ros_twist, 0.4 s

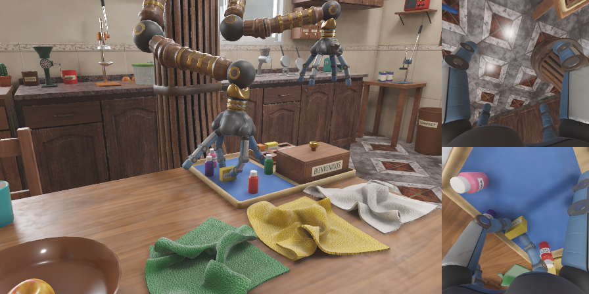R 574 -455 43, -3 -16 -99, 98 -21 1, 32, tips 0 -26 179, 144 0 160, 0 26 179, -146 0 157. L 539 222 259, 0 0 -100, 0 -100 0, 195, tips 0 110 179, 110 0 179, 0 -110 179, -110 0 179. Base. Camera 1151 -1104 389, -65 70 -30, 73 68 0

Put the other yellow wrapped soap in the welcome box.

right_twist: {linear: {x: 0.000, y: 0.000, z: 0.000}, angular: {x: 0.00, y: 0.00, z: 0.00}}
right_gripper: {position: 0.017}
right_thumb: {thumb_x: 0.000, thumb_y: 0.015, thumb_z: 0.000}
right_index: {index_x: 0.000, index_y: 0.000, index_z: 0.000}
right_middle: {middle_x: 0.000, middle_y: -0.015, middle_z: 0.000}
right_ring: {ring_x: 0.000, ring_y: 0.000, ring_z: 0.000}
left_twist: {linear: {x: 0.000, y: 0.000, z: 0.000}, angular: {x: 0.00, y: 0.00, z: 0.00}}
left_gripper: {position: 0.195}
left_thumb: {thumb_x: 0.000, thumb_y: 0.000, thumb_z: 0.000}
left_index: {index_x: 0.000, index_y: 0.000, index_z: 0.000}
left_middle: {middle_x: 0.000, middle_y: 0.000, middle_z: 0.000}
left_ring: {ring_x: 0.000, ring_y: 0.000, ring_z: 0.000}
cmd_vel: {linear: {x: 0.000, y: 0.000}, angular: {z: 0.000}}
